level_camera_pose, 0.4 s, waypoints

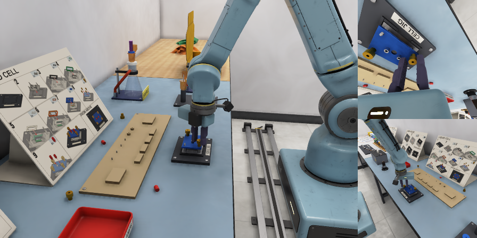R 69 399 765, 1 100 0, 73 0 -69, 21. Base. Camera 459, 0 40 92, 100 -1 0
R517600441501600500573500431021 B500500500

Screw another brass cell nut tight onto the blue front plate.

R518600443500600501599500515021
